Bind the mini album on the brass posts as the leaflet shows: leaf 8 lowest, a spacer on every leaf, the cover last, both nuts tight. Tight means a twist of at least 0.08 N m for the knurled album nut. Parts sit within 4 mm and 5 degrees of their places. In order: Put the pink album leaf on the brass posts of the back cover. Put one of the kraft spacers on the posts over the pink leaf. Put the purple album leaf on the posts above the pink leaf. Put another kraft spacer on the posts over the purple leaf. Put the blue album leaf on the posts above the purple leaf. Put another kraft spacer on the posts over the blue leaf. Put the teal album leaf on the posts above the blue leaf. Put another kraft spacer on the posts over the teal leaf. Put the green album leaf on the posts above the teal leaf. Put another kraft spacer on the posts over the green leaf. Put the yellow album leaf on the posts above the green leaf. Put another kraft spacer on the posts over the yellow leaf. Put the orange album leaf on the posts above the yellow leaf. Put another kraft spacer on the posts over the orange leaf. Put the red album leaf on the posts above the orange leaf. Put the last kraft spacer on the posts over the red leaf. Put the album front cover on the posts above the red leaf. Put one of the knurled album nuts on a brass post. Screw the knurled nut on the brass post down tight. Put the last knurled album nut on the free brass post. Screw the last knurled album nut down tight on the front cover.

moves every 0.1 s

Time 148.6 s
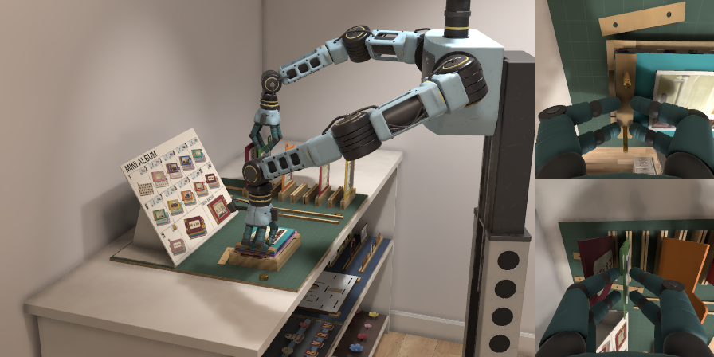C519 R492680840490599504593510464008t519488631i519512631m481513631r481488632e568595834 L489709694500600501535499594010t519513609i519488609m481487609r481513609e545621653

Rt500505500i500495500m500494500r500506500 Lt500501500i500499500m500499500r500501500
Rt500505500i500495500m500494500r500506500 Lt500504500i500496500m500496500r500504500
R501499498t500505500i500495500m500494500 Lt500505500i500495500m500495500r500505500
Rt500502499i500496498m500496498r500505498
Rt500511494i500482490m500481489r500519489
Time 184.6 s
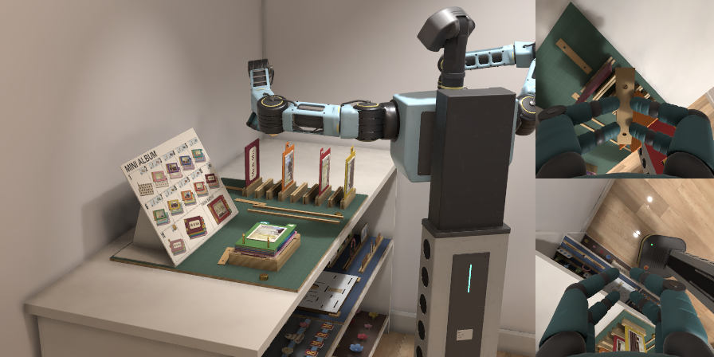C519 R642668850500600500530500405012t519486631i519514631m481514631r481485631e713603822 L497671850513599505592486537009t519513609i519487609m481487609r481513609e498637773

L529503504501509497500
L515504501
hold
hold
hold
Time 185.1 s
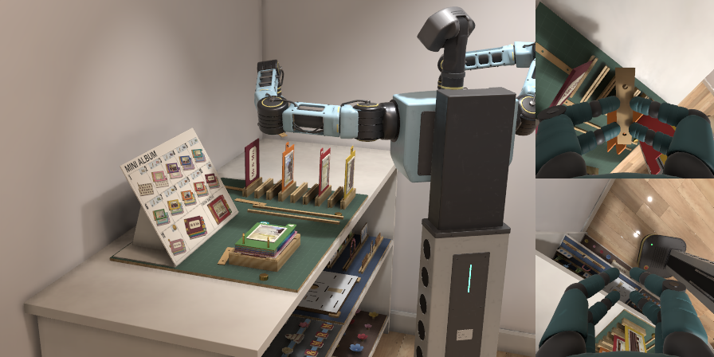C519 R642668850500600500530500405012t519486631i519514631m481514631r481485631e713603822 L504672851516599505594483529009t519513609i519487609m481487609r481513609e499637774

hold
B499501505
B496501515
B493502526
B490503536
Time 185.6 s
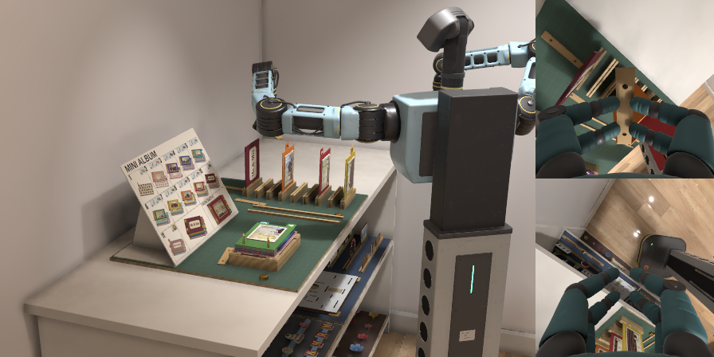C519 R636668849500600500535500406012t519486631i519514631m481514631r481485631e709603824 L498672842516599505592483535009t519513609i519487609m481487609r481513609e497637767

B487504545
Lm500505497 B484505554
B482506562
B481506569
B479506574
